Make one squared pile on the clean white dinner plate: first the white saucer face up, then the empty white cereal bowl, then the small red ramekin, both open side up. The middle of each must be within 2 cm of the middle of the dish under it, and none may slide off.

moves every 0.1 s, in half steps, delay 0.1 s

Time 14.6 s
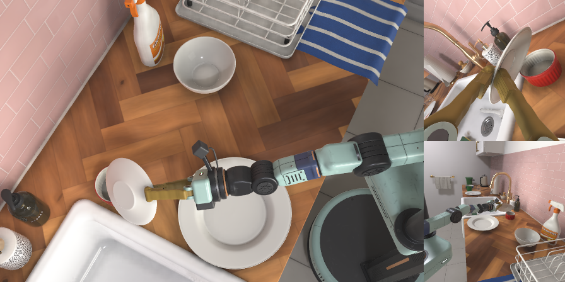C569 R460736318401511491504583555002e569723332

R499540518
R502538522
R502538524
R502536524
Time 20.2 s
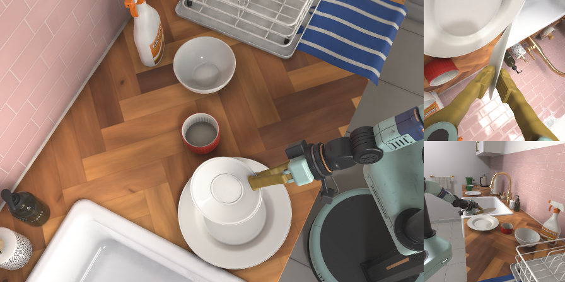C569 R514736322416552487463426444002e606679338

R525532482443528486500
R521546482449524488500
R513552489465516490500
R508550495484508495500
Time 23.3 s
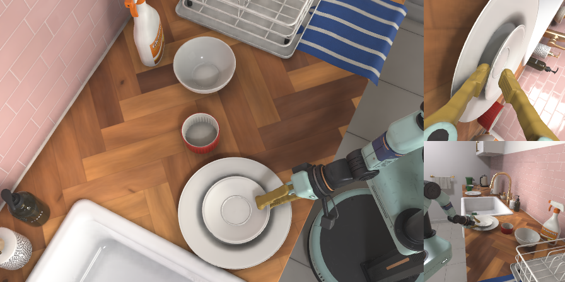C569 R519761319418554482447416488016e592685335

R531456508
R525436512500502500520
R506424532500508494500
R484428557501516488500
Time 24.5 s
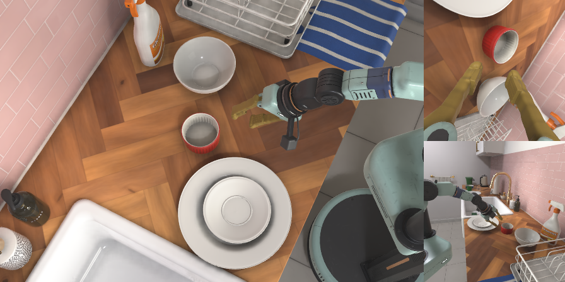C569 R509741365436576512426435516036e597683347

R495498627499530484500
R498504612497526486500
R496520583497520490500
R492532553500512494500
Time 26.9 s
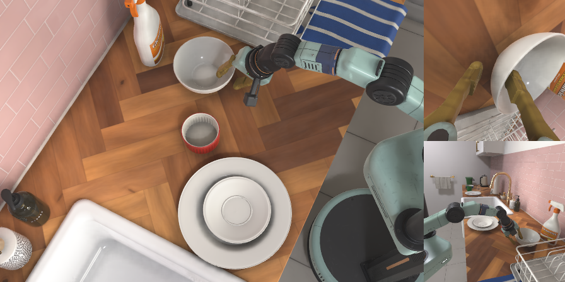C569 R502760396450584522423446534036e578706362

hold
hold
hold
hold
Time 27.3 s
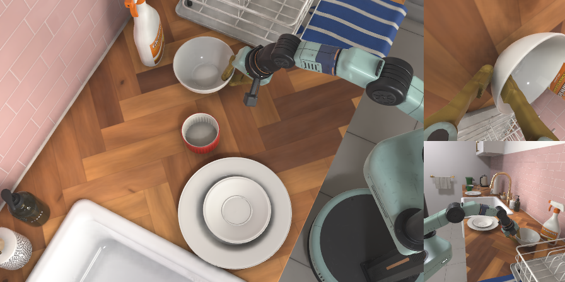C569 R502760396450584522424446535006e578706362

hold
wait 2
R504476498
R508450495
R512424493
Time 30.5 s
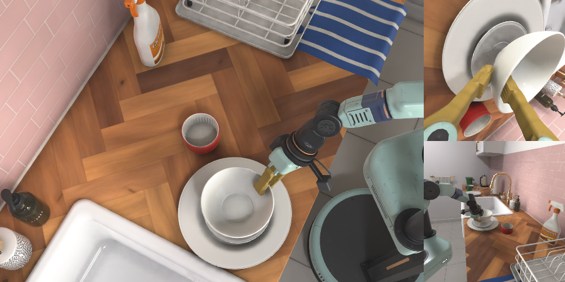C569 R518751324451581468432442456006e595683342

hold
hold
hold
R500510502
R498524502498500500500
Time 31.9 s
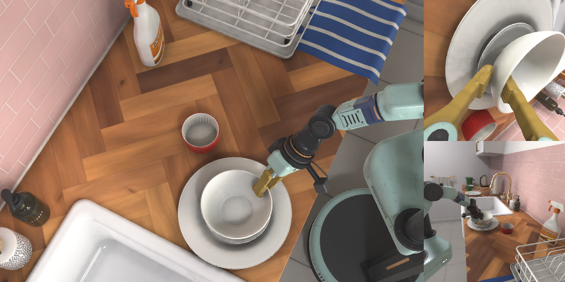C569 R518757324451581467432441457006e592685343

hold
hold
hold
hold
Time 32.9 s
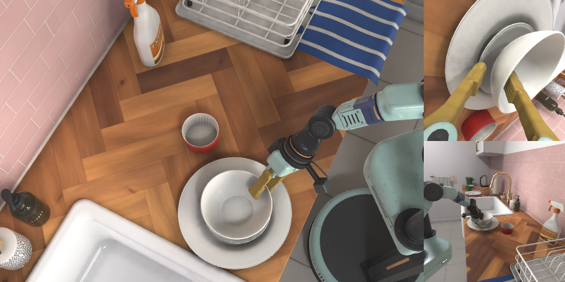C569 R518757324451581467432441457026e592685343

R519434515502502500500
R514424523502508500503
R487442545504524496500
R457470567503544492500
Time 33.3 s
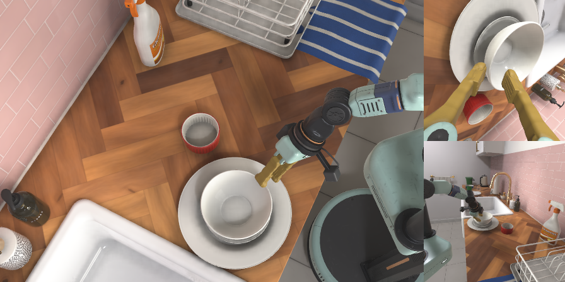C569 R521743329450581470430441459026e599681343

R436496585503556490500
R430510591503560490500
R436514591503558492500
R444516584504554494500
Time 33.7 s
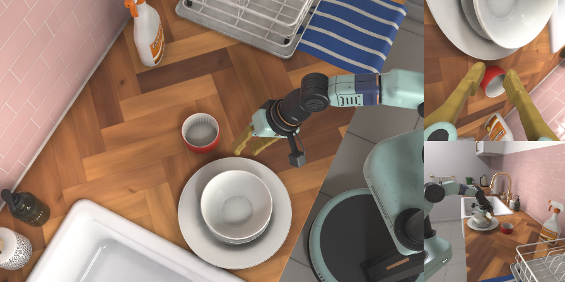C569 R508743346449586492415449489029e591686345

R451524570502542496500
R454534553502530498500
R462536531502516500500
R473532514
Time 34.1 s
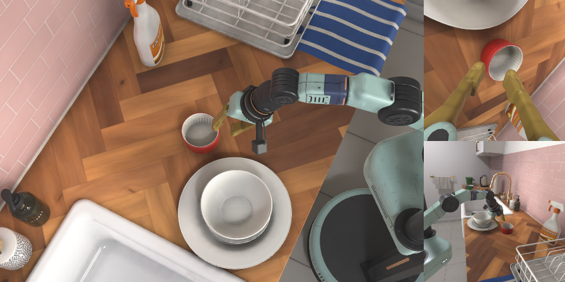C569 R498748359452588506413452512029e578699348

R486518505502502502500
hold
hold
hold
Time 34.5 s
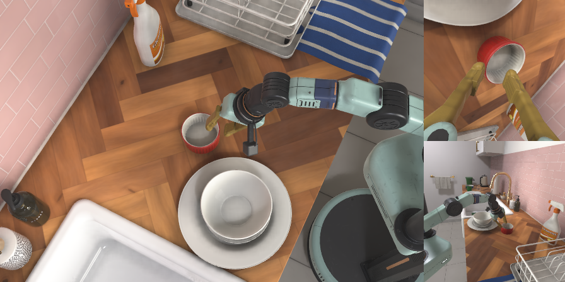C569 R496752360452587507413451512029e575705349

R500522500
R500546500
R500556500
R500548500
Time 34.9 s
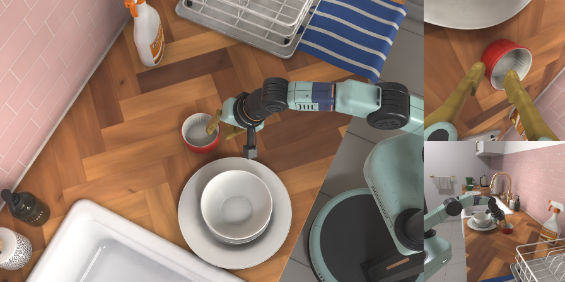C569 R496758360452587507413451512029e575704349

R500530500
hold
hold
R502498500500500500471
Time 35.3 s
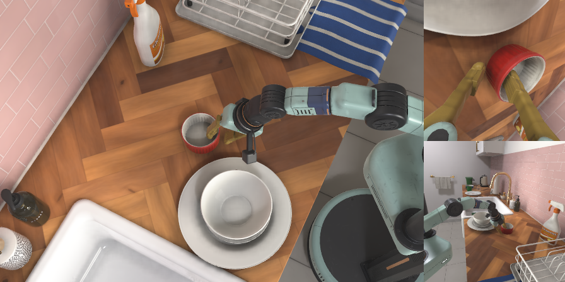C569 R496763360452587507414451512029e574705349

hold
hold
hold
hold
hold
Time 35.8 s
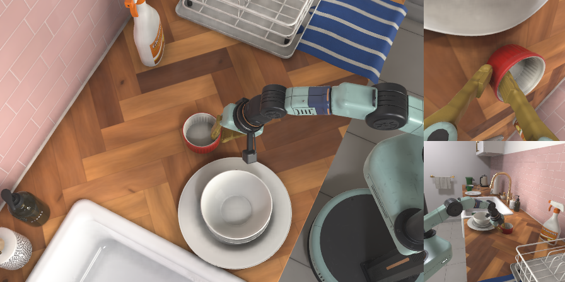C569 R496763360452587507413451512005e574705349

hold
hold
R508478499
R514452497
R522430496
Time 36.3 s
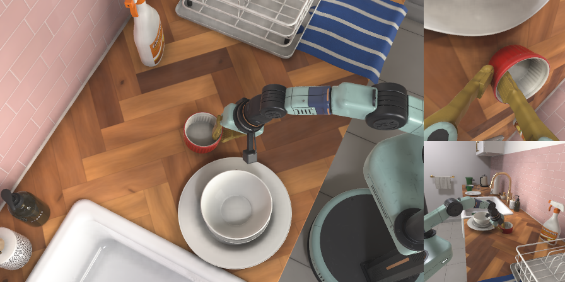C569 R496762360452588507413452512005e575704349

R526418494
R529414480500496498500
R527418460500492496500
R527440428500484494500
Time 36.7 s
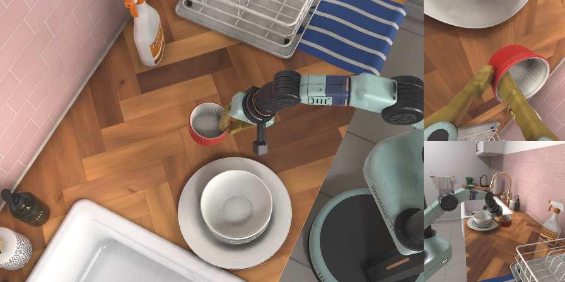C569 R501746358453588507413452512005e580696347

R527462400499476490500
R532476385499472488500
R536484383499470486500
R542490387499468486500
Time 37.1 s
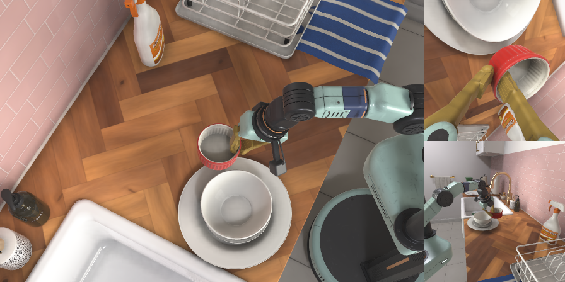C569 R507737340458591500409458498005e582694341

R543498397499470488500
R533512431499480492500
R518524467
R507520489
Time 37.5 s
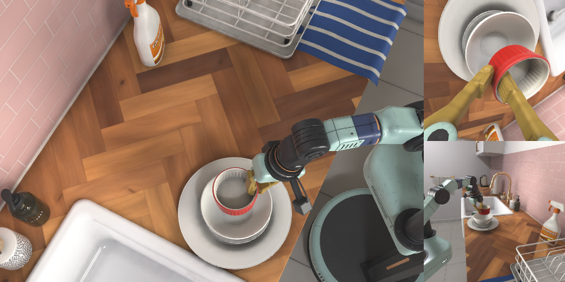C569 R515737319466594494408466481005e583693333

R502508500498498500500
hold
hold
hold
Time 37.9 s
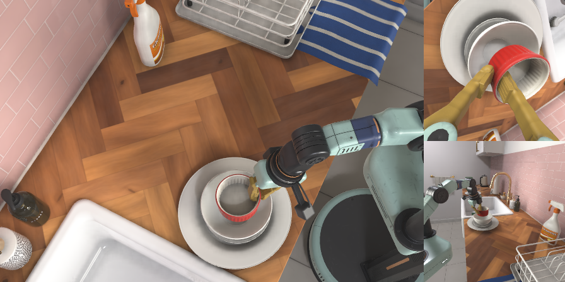C569 R515739318467594492408466479005e584692333

R498508498502500498500
R498520500504500494500
R496538500505500492500
R496548500503500492500
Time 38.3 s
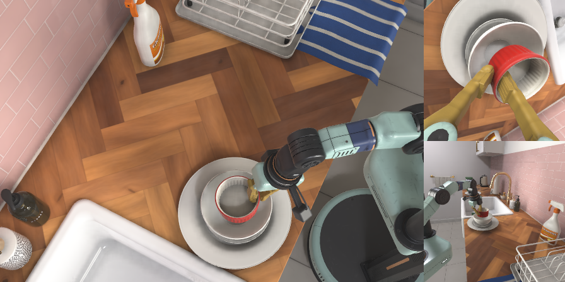C569 R515743318470595494407470479005e582694333

R498548500
R502542502
R502532502500500500500
R502522500
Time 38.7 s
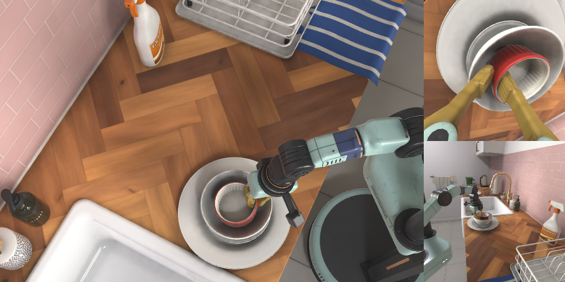C569 R515753318473596495406473479005e580697332

R502512500
hold
hold
R500500500500500500510
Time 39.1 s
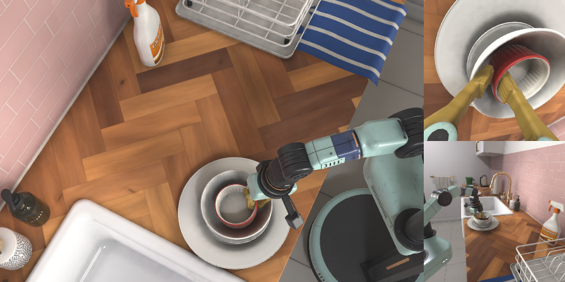C569 R515755318474596495406473479005e580697332

R498500500500500500507
hold
hold
hold
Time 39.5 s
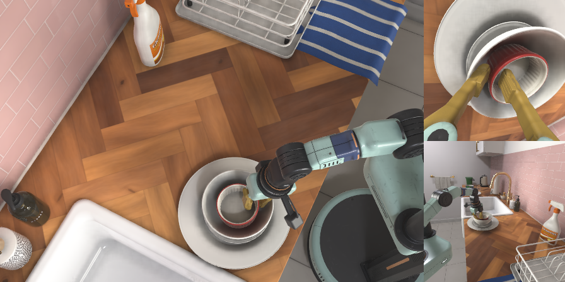C569 R514755318474596495406474479016e580698332

R500496500
R498476500498500506500
R500452500497500508537
R510432501497500510500
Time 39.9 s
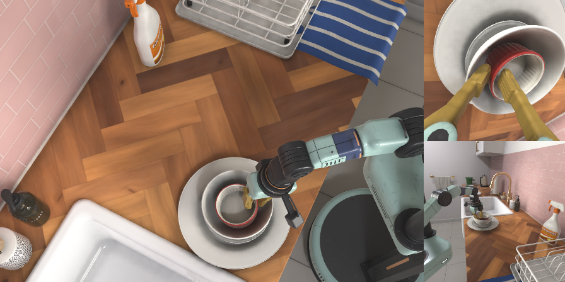C569 R514752318472596495407471479013e580697332

R524420504497500510500
R553418512
R578422518
R575438517
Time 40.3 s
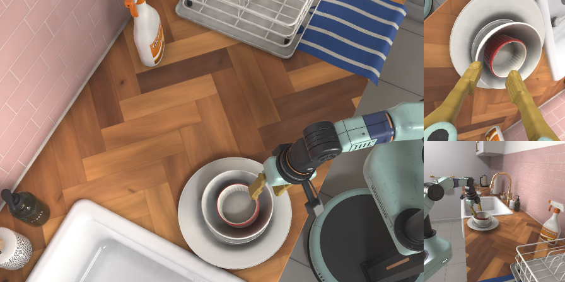C569 R522736320466594493409465479048e589688334

R557458512
R529480506
hold
R500500500
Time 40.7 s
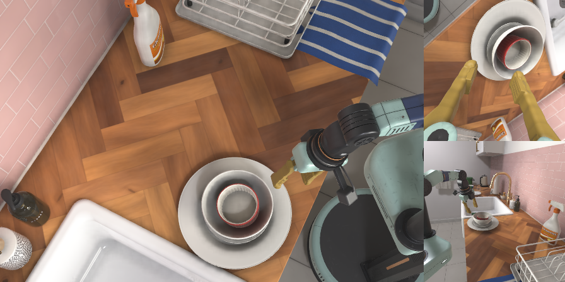C569 R532728322466594493409465479050e601681337

hold
hold
hold
hold
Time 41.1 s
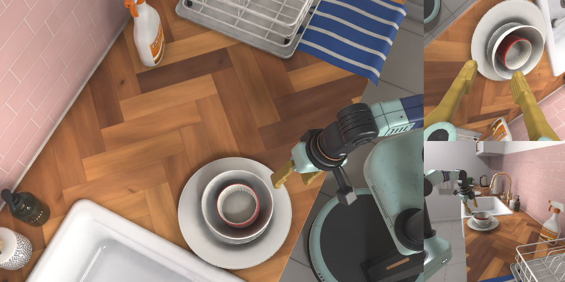C569 R531728322467594493408466479050e600681337

hold
hold
hold
hold
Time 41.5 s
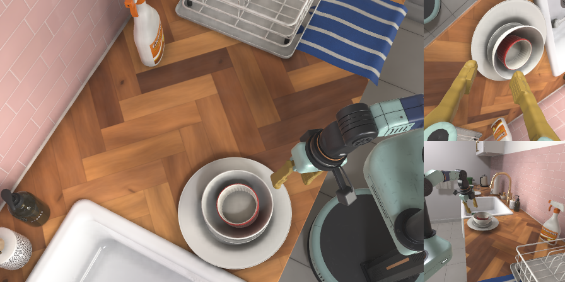C569 R531728322467594493408466479050e600681337

hold
hold
hold
hold
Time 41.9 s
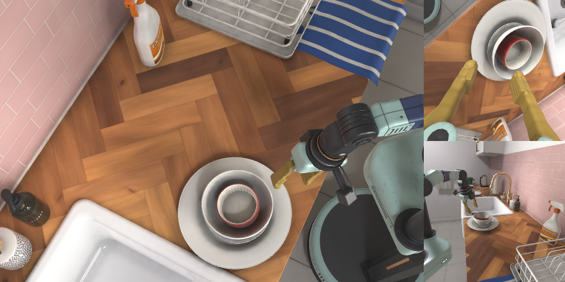C569 R531728322467594493408466479050e600681337

done
